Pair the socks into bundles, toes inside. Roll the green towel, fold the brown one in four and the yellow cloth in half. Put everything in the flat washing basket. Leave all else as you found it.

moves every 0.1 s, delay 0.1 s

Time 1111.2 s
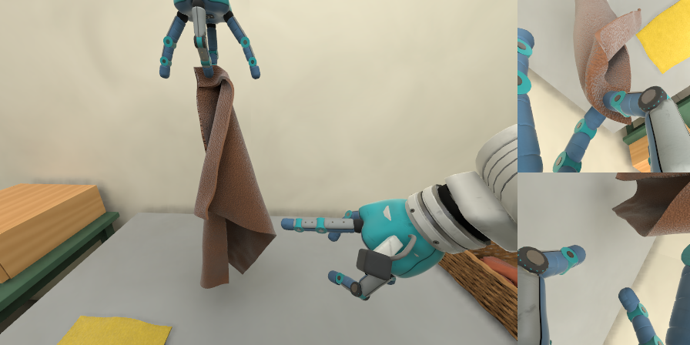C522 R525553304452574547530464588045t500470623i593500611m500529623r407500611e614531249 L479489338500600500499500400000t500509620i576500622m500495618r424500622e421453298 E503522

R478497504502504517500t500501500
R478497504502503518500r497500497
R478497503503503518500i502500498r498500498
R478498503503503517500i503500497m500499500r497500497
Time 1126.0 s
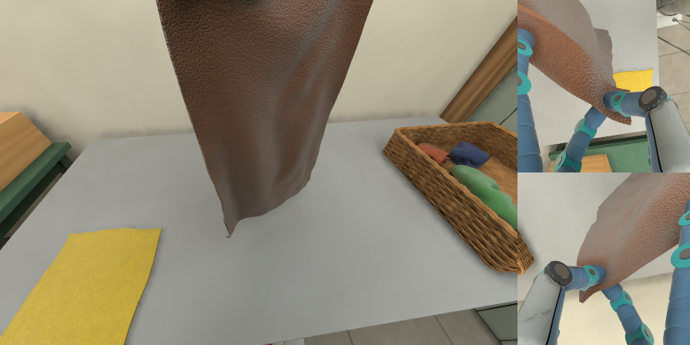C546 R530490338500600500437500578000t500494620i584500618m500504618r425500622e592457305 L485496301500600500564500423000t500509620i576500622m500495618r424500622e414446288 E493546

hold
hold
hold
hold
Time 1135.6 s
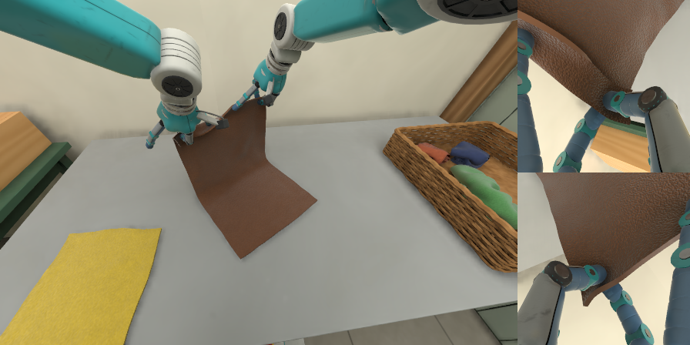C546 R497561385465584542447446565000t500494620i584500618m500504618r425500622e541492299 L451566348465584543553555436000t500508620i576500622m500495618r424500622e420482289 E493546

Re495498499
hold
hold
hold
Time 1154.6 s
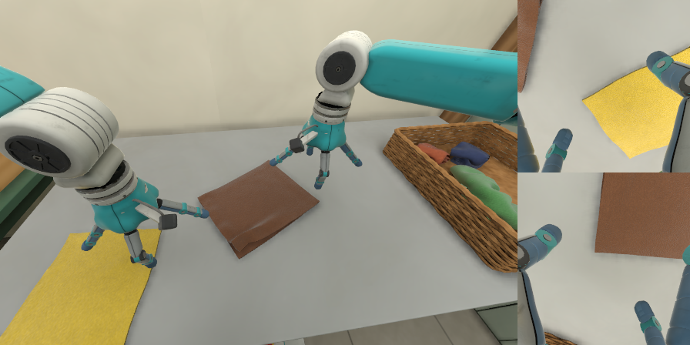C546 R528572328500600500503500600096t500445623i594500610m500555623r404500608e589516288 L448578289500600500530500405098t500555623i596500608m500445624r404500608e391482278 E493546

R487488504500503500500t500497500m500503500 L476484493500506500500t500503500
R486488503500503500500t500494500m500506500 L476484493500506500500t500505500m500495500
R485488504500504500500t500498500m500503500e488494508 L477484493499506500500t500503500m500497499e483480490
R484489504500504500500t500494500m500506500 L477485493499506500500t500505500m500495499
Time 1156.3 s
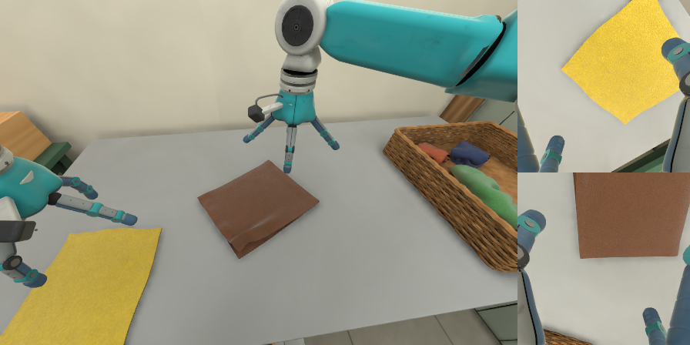C546 R515563332500600500514500599121t500433623i594500610m500567623r404500608e576514293 L427566284500600500512500401121t500567623i596500608m500433623r404500608e373469265 E493546

R500520499e497527496 L500520498e493536490
R500524499e497529495 L500525498e494539491
R500525500e496529495 L500526499e496538492
R500522499e497527496 L500522500e497533494
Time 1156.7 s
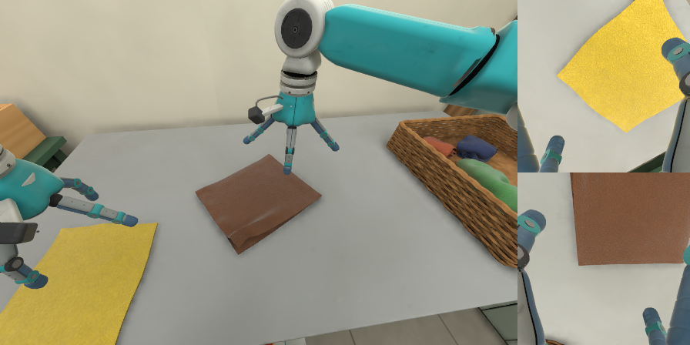C546 R515564332500600500514500599121t500433623i594500610m500567623r404500608e575515292 L427566283500600500511500401121t500567623i596500608m500433623r404500608e370474262 E493546

R500520499e499525497 L500519500e497529495
R500520499e498525497 L501520499e497530495
R501520499e498525497 L501521498e497530495
R500519499e498524498 L500520499e498528495
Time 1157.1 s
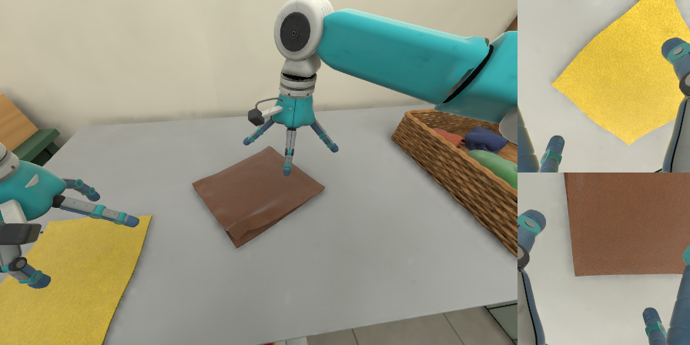C546 R515565332500600500514500599121t500433623i594500610m500567623r404500608e574519290 L428567283500600500511500401121t500567623i596500608m500433623r404500608e369480259 E493546

R499518499e498523498 L500518499e497527495
R500519499e498523498 L500518499e498528495
R501519499e498524497 L500519499e498529495
R501519499e498524497 L500519499e498530494
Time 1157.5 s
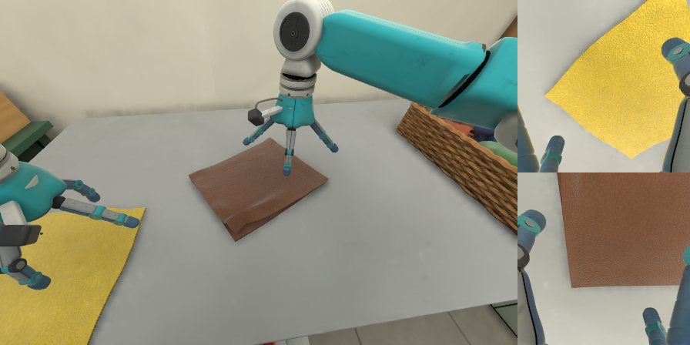C546 R515565332500600500514500599121t500433623i594500610m500567623r404500608e573520289 L427567283500600500511500401121t500567623i596500608m500433623r404500608e368483257 E493546

R500518499e497524497 L500518500e498530493
R500514500e497523498 L500514499e497528493
R499508499e497519498 L500508499e497523493
R500501499e497510498 Le498514495
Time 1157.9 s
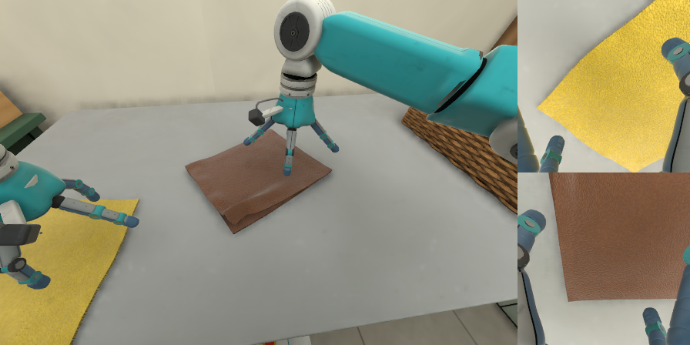C546 R515564332500600500514500599121t500433623i594500610m500567623r404500608e572520288 L427566283500600500511500401121t500567623i596500608m500433623r404500608e367485255 E493546

hold
L501499499500500500500
hold
L500500499
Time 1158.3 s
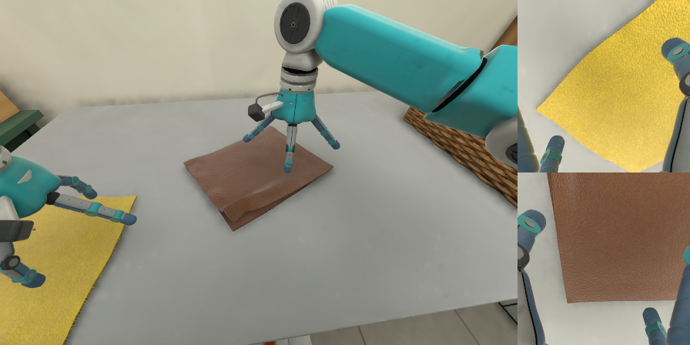C546 R515563332500600500514500599121t500433623i594500610m500567623r404500608e571521288 L428565283500600500511500401121t500567623i596500608m500433623r404500608e367487253 E493546

R499502503 L499502499
R497508510500501500500 L500508500
R494512516 L500513500
R493513518 L500514500
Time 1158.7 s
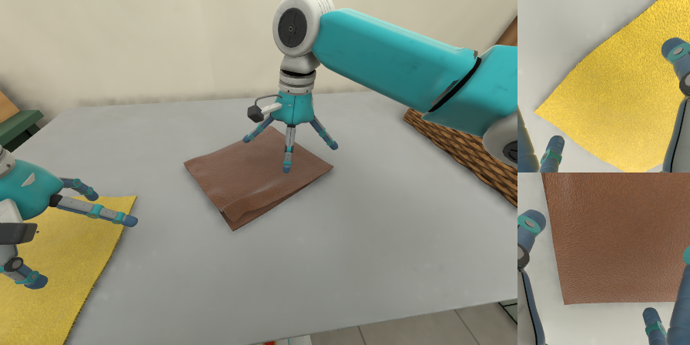C546 R514565335500600500515500599121t500433623i594500610m500567623r404500608e568519289 L427568284500600500511500401121t500567623i596500608m500433623r404500608e367489253 E493546

R495512517501500500500 L500513500
R496511514 L500512499
R497511511 L500511499
R497510508 L500509500
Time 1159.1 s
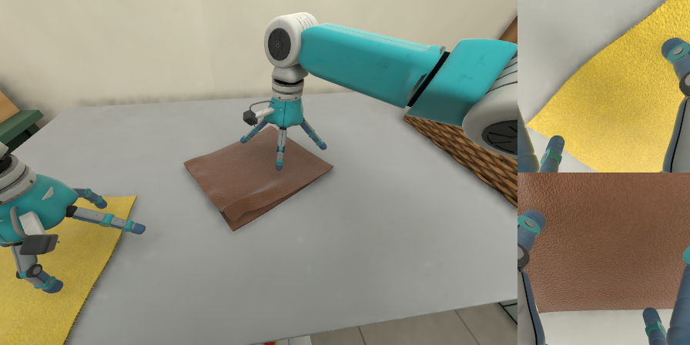C546 R511571342500600500515500599121t500433623i594500610m500567623r404500608e562516291 L427574284500600500512500401121t500567623i596500608m500433623r404500608e368492253 E493546

R498509505 L500509499
R499508502 L500508499
R500507500 L500507499
R500507500 L500506499
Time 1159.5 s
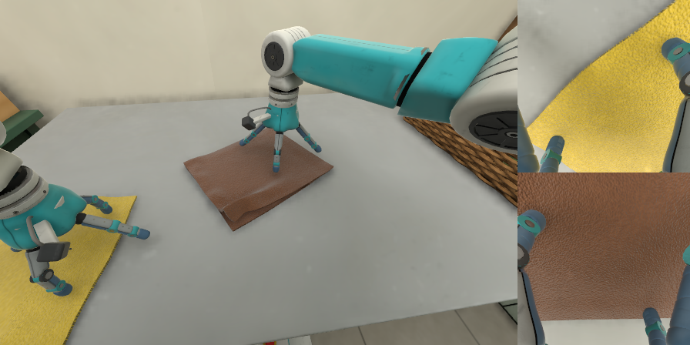C546 R511575344500600500515500599121t500433623i594500610m500567623r404500608e560515291 L427577284500600500512500401121t500567623i596500608m500433623r404500608e369494253 E493546

R501507500 L500506499
R500505500 L500506500
R500505500 L501505499
R500504500 L501504499
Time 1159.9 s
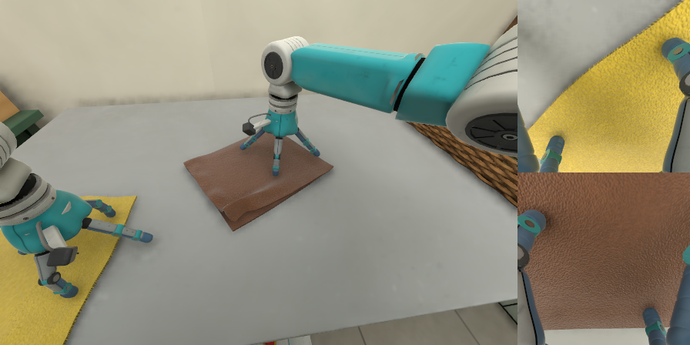C546 R511578345500600500515500599121t500433623i594500610m500567623r404500608e559516291 L427581284500600500512500401121t500567623i596500608m500433623r404500608e370496253 E493546

R500503499 L500503499
hold
hold
Lm500501500
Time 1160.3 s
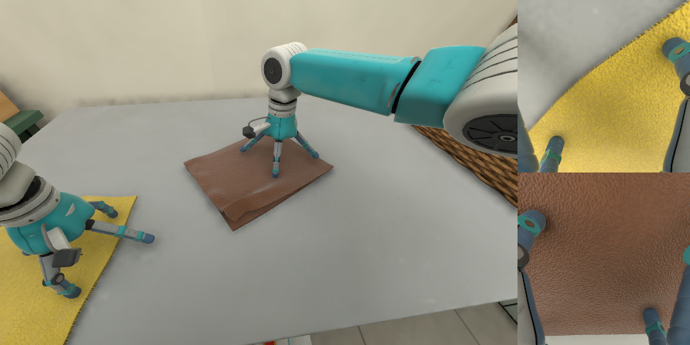C546 R510580345500600500515500599121t500433623i594500610m500567623r404500608e558516291 L427581284500600500511500401121t500567623i596500608m500433623r404500608e370497253 E493546

Lt500499500
Rt500501500 L501502499m500501501
R500500500t500501499 L504502500
R503501499500499500500m500499499 L510501501m500502501
R511500498500496500500 L517501503t500498501
R518500498500493500500 L523501505m500503501
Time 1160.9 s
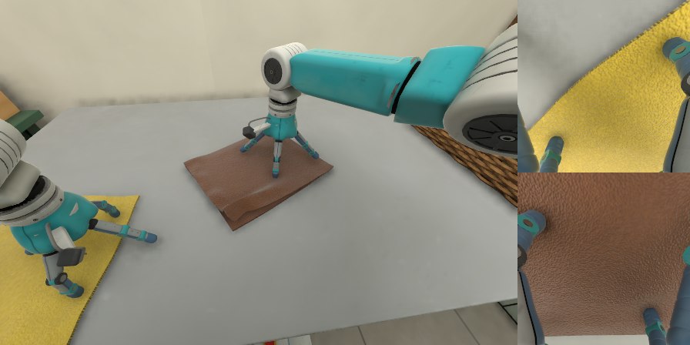C546 R511580345500600500515500599121t500433623i594500610m500567623r404500608e559516291 L429581284500600500512500401122t500567623i596500608m500432623r404500608e371497254 E493546

R521500498500491500500m500499500 L525501505
R520500497500491500500t500500501 L525502504500499499500t500498501
R520499497500491500500 L524502504
R521499497500491499500m500499501 L525501505500499500500m500503501e519508514
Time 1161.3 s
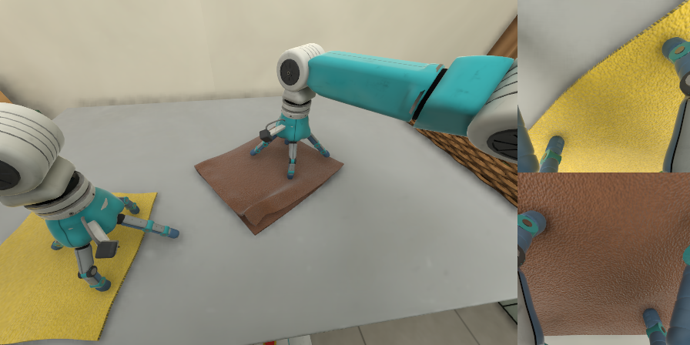C546 R520580344500600501501499600120t500433623i594500610m500567622r404500608e569519289 L440581287500600500512500401122t500567623i596500608m500433623r404500608e379502260 E493546

R521500498500491499500 L525502505e520507515
R520500498499492500500 L524502504
R518499498499492500500 L523502503500499500500t500497501
R517500498500493500500m500499501 L522502504m500503501
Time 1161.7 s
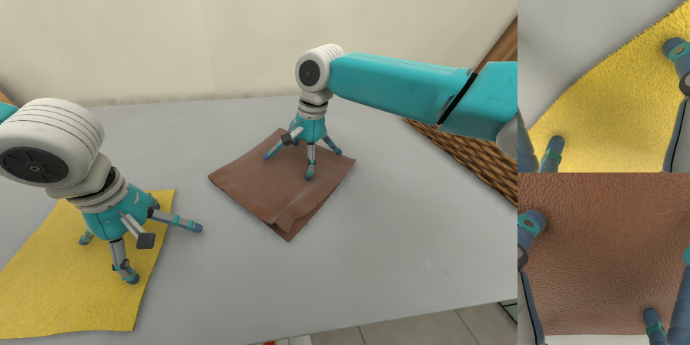C546 R527580343500600500490500600121t500433623i594500610m500567623r404500608e575520288 L449581289500600500513500401121t500567623i596500608m500433623r404500608e385504265 E493546

R516500497500493500500t500501500 L522502504
R516499498500493500500 L522502504
R517500498500493500500 L522502504500499500500
R516500498500493500500 L521502504t500497501
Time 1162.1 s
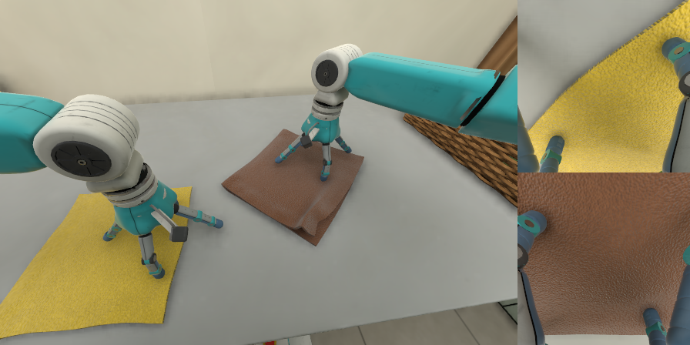C546 R535580342500600500478500598120t500434623i594500610m500567623r404500608e583520287 L459581291500600500514500401121t500567623i596500608m500433623r404500608e395508270 E493546

R516500498500493500500 L521502504
R516500498500493500500 L521502504
R516500498500493500500 L522502504500499500500
R517500498500493500500t500499500 L522502503
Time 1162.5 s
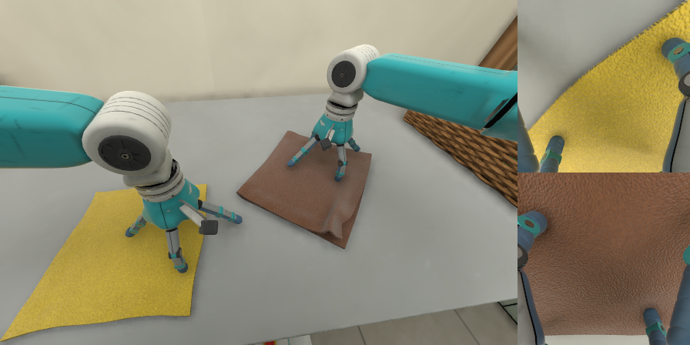C546 R542580341500600501468499595120t500434623i594500610m500567623r404500608e589520285 L468581293500600500515500401121t500567623i596500608m500433623r404500608e403510273 E493546

R516499498500493500500m500498500 L521502504m500504501
R516499498500493500500 L521502504e520501506
R516500498499494500500 L522502504500499500500e520501506
R516500498499494500500m500498501 L522502504
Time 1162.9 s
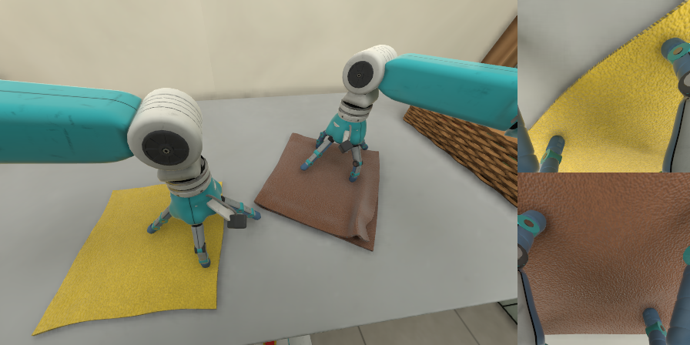C546 R549580341500600501458499591120t500433623i595500610m500567623r404500608e595520284 L477582295500600500516500401120t500567623i596500608m500434623r404500608e411511275 E493546

R516499498500493500500 L521502503
R517499498500493500500m500498501 L521502504t500497500
R517500498500493500500 L521502504500499499500
R516500498500493500500 L521502504m500502501
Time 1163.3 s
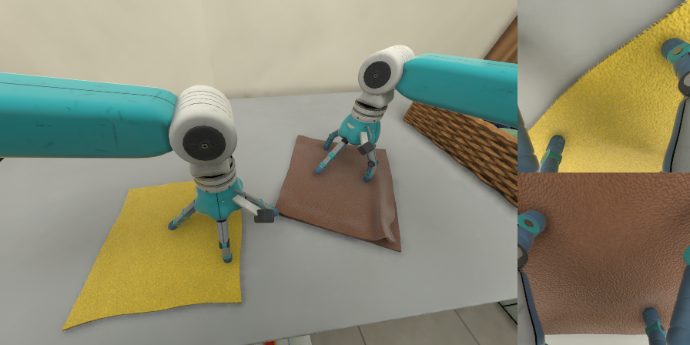C546 R555580340500600500450500587120t500433623i595500610m500567623r404500608e599519282 L485581297500600499516499401119t500566623i596500608m500434623r404500608e418511277 E493546

R516499498500493499500 L521502504500499500500
R516499498500493500500e512494498 L522502504t500499501
R516500498500493500500 L522502503
R516500498500493500500m500498500 L521502503t500499501
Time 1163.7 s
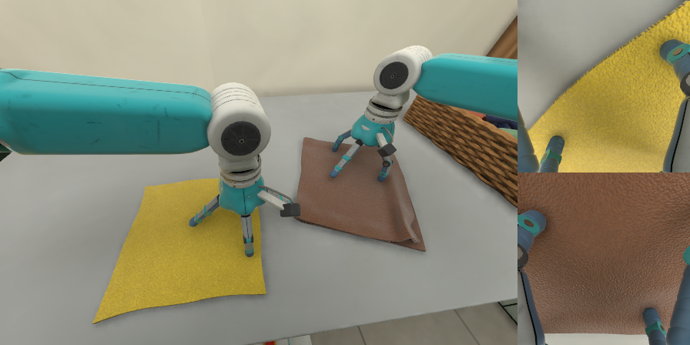C546 R562580339500600501441500581120t500433623i595500610m500567623r404500608e604517281 L494581299500600499518499402119t500566623i596500608m500433623r404500608e427512278 E493546

R516500498500493500500 L521501504500499500500
R516499498499493500500 L521501504t500499500
R516499498499493500500 L521502504
R516499498500493500500 L521502504m500504501
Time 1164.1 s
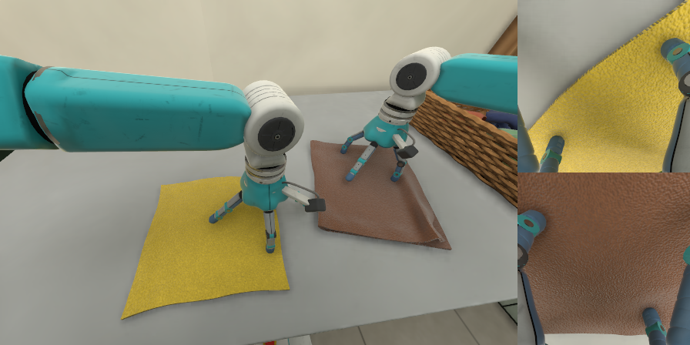C546 R569580339500600500432500573120t500433623i595500610m500566623r404500608e610515279 L504581301500600499519499402120t500567623i596500608m500433623r404500608e439511277 E493546

R516500498500493500500 L521501504
R516500498500493500500t500501501 L521501504500499500500
R516499498500493500500 L521501504
R514499498500494500500m500499501 L518501503
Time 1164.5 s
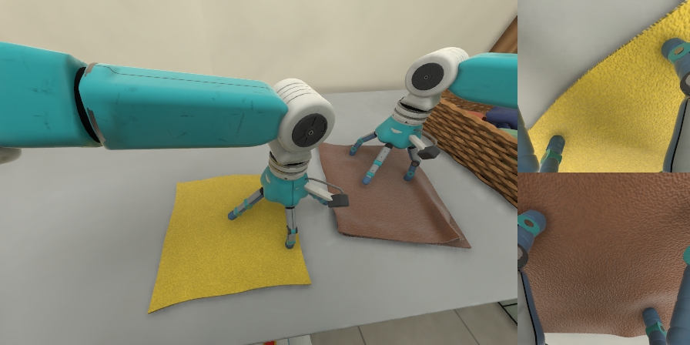C546 R576580338500600500425500566119t500434624i595500610m500566623r404500608e614513277 L513582303500600499520499402120t500567623i596500608m500434623r404500608e449510276 E493546

L511501501
hold
Rt500499499 Lt500499501
Lm500502501
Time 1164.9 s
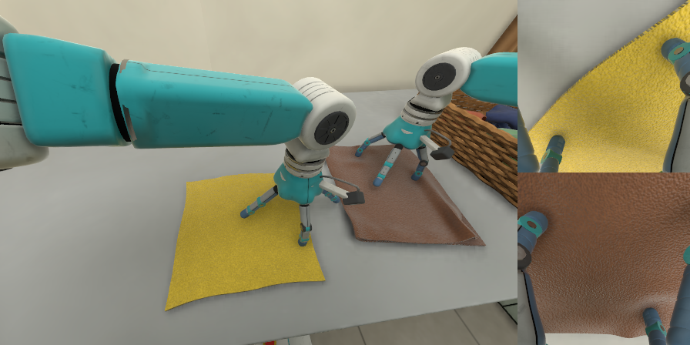C546 R579580338500600500422500563119t500434624i595500610m500567623r404500608e615513276 L516582303500600499520499402120t500567623i596500608m500434623r404500608e453509276 E493546

R501499499m500499500
R500496499500501500500 L500498500
R500493500 L500495500
R500490500500502500500 L500492500e497495504
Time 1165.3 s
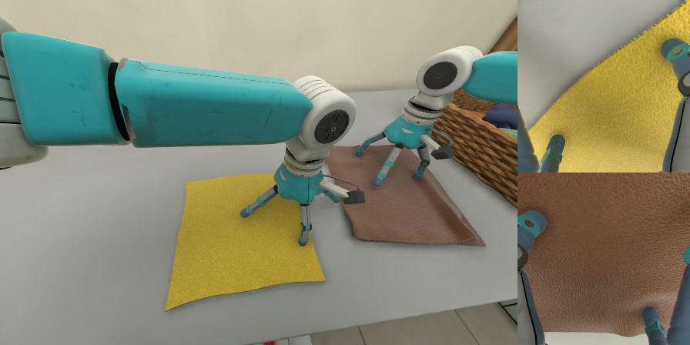C546 R579579337500600500423500564119t500433623i595500610m500566623r404500608e616512276 L516581303500600499520499402118t500566624i596500608m500435624r404500608e452509276 E493546

R500488500m500501500 L499489500m500500501e495494505
R500487499500501500500 L499487499t500501499m500498499e495495505
R499485499500503500500t500502501i501500499m500498501 L498485499t500499500m500501500
R496482499500506500500t500507502i500500499m500491502r501500501 L495482501t500495501i498500502m500508501r501500501
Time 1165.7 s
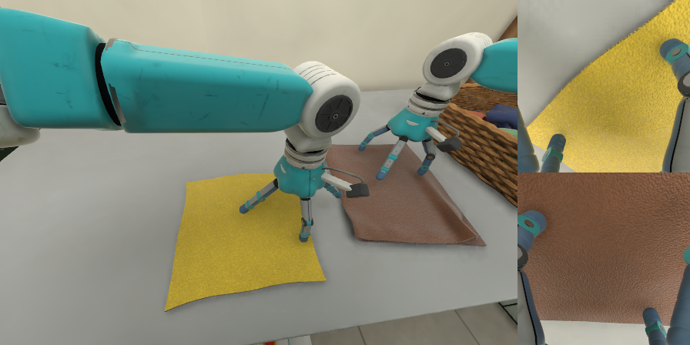C546 R579575337500600500424500565120t500433623i595500610m500567623r404500608e617511276 L516576303500600499520499402118t500566623i596500608m500434624r404500608e451507277 E493546

R492479498500508500500t500504500i502500498m500496500r501500500 L489479503t500497500i501500500m500503500r500500499
R488475497500509500500t500506501i502500498m500492502 L482475504500501500500t500494500i499500501m500507501r501500501
R484472496500510500500t500497499i503500497m500503499r499500499 L476472505t500501499i500500499m500498499r499500499
R479470495500510500500t500499500m500498500r498500498 L472470506500501500500t500499500m500503500r499500499
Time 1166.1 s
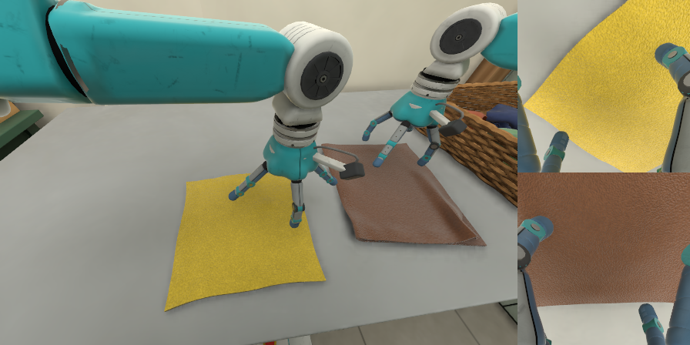C546 R574564336500600500434500575107t500439624i593500611m500560625r407500611e617509278 L509565305500600500519500402107t500561624i595500610m500441625r405500610e441503282 E493546

R476469495500509500500t500508501i501500499m500487501r499500499 L469469507t500491501i499500501m500515501r501500501
R474470494500509500500t500504499i504500497m500499498r497500497 L466469508500501500500t500497500i502500498m500501499r499500499
R473471494500509500500t500503499m500501498r497500497 L466470508t500493500i502500498m500507500r499500499e466484506
R474472494500509500500t500501499i504500497m500501499e490491514 L468472507500501500500t500503499i503500497m500495498r498500498
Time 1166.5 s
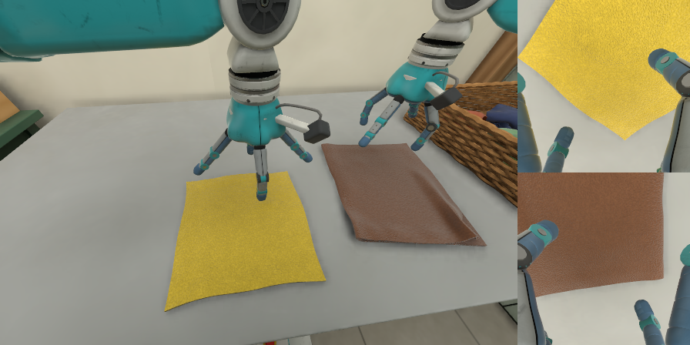C546 R563551334500600500445500584100t500443624i594500611m500556624r407500612e613508282 L494553309501600500517500401097t500556624i593500611m500446624r406500611e426498285 E493546

R475474494500509500500t500509500i501500499m500487500r499500499e494483517 L469474506t500499499m500499499
R475478493500510500500t500502500i502500498m500498500r497500497e495480517 L471477505499501500500t500498500i503500497m500504500
R475479493500510500500t500506500i500500499m500491500r497500498e493479517 L472478505t500498500m500500499
R474480493500510500500t500498499i501500499m500503499r496500496e491479517 L473479504500501500500t500495500m500505500
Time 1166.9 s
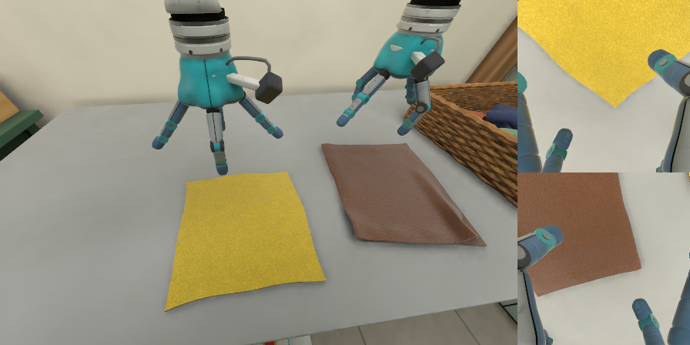C546 R553543332500600500457500590090t500447624i595500609m500550624r408500612e611502287 L483544311501600500516500401094t500554624i593500612m500447624r406500611e416494285 E493546

R473481492500510500500t500501499i501500499m500500499e489482516 L472480504t500499499m500500499
R471482492500510501500t500502500i501500500m500496500r499500499e486483516 L471481504500501501500t500497500m500505500
R470483492500510501500t500501500m500499500r498500499e484485515 L471482504t500491500i502500499m500515499r500500499
R470483491500510500500t500503500m500496500e482485515 L471482504500501500500t500497500i504500496m500502500r497500498
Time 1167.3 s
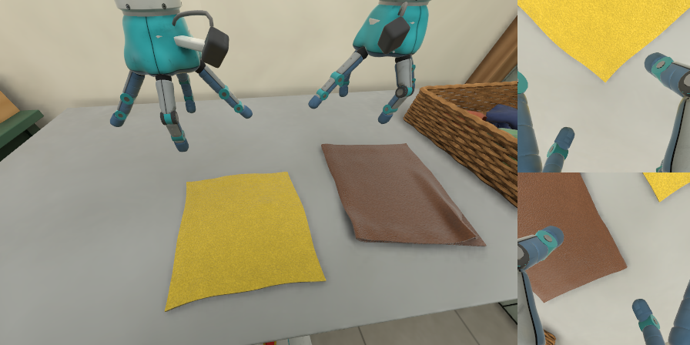C546 R540534328500600500472500596085t500450623i596500608m500548623r404500609e604492296 L469535313500600500514500401083t500550623i592500612m500453623r407500611e403488284 E493546

R469484490500510500500t500508500i497500503m500489499r503500503e480485515 L471483503t500494500i503500497m500508500r498500498
R468485490500510500500t500503500i500500499m500499500r501500500e478484515 L471485503t500500499i503500497m500496500r498500498
R472488491500509500500t500505500i499500500m500493499e481484512 L476487503499501500500t500500499r497500497
R485493495t500499500i501500499m500505500r497500497e490490506 L487492501t500501500r498500498
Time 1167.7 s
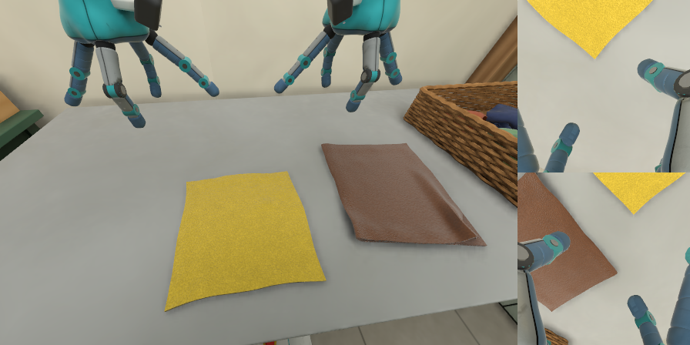C546 R527529324501600500487500599075t500455623i594500611m500543623r407500611e595485303 L457529315501600500513500401077t500546623i596500609m500455623r408500612e394484280 E493546

Ri503500497m500504500r498500498 Lr496500496
R501499499500500501500t500498500i503500497r498500498
Ri503500497
Ri502500498r498500498
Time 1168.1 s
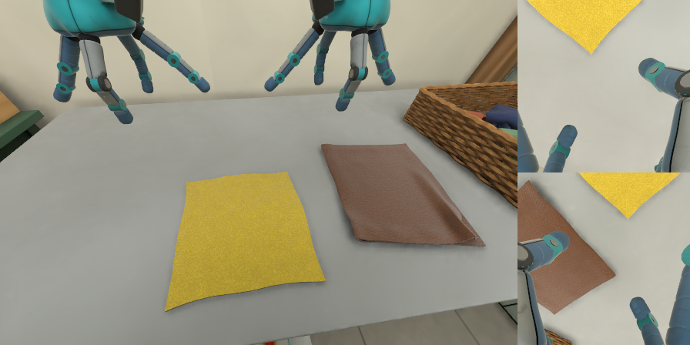C546 R526529324500600500488500599079t500454623i593500611m500546623r408500612e594484303 L456529315500600499513499401080t500546623i596500608m500454623r408500612e393483280 E493546

Ri502500498r496500496 B500500496
B499500489
Ri502500498 L500499499 B499500480
Ri504500496 B498499473
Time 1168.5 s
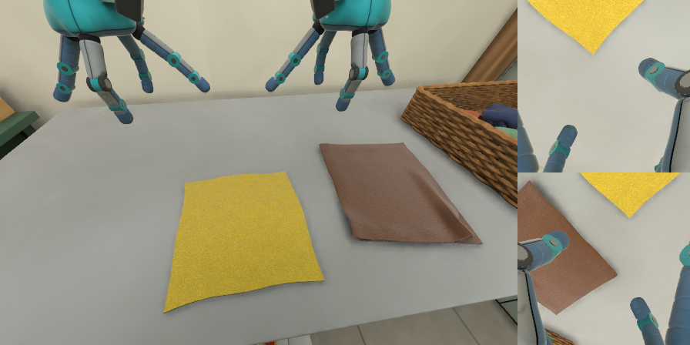C546 R526529324500600500488500599080t500454623i592500612m500546623r408500612e595484303 L456529315500600499513499401080t500546623i596500608m500454623r408500612e394483280 E493546

B498498467
R501499499 L501498500 B497497461
B497496455
B497495449
